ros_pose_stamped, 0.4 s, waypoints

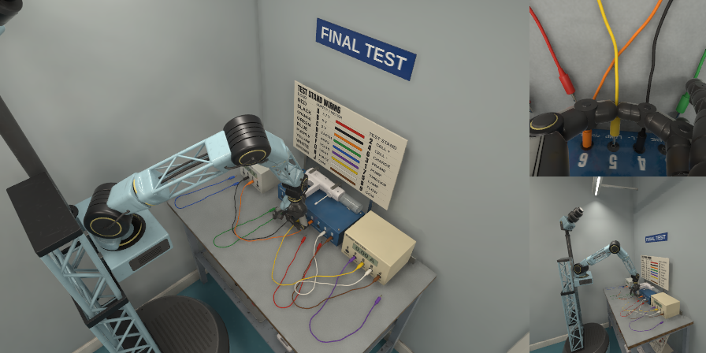R 695 -186 37, 2 1 -100, -4 100 1, 0, tips 0 -12 158, 30 95 176, 0 8 161, -30 95 176. Camera -34 -911 1326, 45 56 -69, 76 -65 -4
pose: {position: {x: 0.6948, y: -0.1855, z: 0.0372}, orientation: {x: -0.018, y: 1.000, z: 0.006, w: 0.009}}
gripper: {position: 0.0000}
thumb: {thumb_x: 0.0000, thumb_y: -0.0123, thumb_z: 0.1585}
index: {index_x: 0.0303, index_y: 0.0951, index_z: 0.1763}
middle: {middle_x: 0.0000, middle_y: 0.0078, middle_z: 0.1607}
ring: {ring_x: -0.0303, ring_y: 0.0948, ring_z: 0.1764}

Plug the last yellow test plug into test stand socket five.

pose: {position: {x: 0.6687, y: -0.1846, z: 0.0150}, orientation: {x: -0.019, y: 0.999, z: 0.026, w: 0.016}}
thumb: {thumb_x: 0.0000, thumb_y: -0.0065, thumb_z: 0.1553}
index: {index_x: 0.0303, index_y: 0.0951, index_z: 0.1760}
middle: {middle_x: 0.0000, middle_y: -0.0019, middle_z: 0.1550}
ring: {ring_x: -0.0303, ring_y: 0.0947, ring_z: 0.1764}
